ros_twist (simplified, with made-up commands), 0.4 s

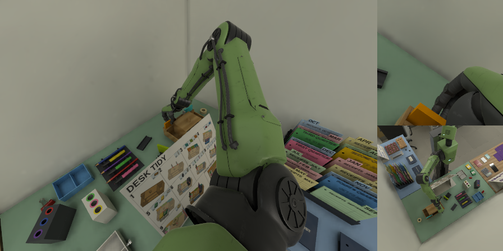R 547 -394 103, 0 0 -100, 100 0 0, 17, tips 15 31 125, 24 63 125, 7 63 125, -10 42 62. Base. Head -49 46. Camera 103 -61 625, 46 -52 -72, -75 -66 0

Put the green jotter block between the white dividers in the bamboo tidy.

twist: {linear: {x: 0.000, y: -0.001, z: 0.005}, angular: {x: 0.00, y: 0.00, z: 0.00}}
gripper: {position: 0.018}
thumb: {thumb_x: 0.000, thumb_y: 0.000, thumb_z: 0.000}
index: {index_x: 0.000, index_y: 0.000, index_z: 0.000}
middle: {middle_x: 0.000, middle_y: 0.000, middle_z: 0.000}
ring: {ring_x: 0.000, ring_y: -0.003, ring_z: 0.006}
cmd_vel: {linear: {x: 0.000, y: 0.000}, angular: {z: 0.000}}
head: {pan: 0.00, tilt: 0.00}
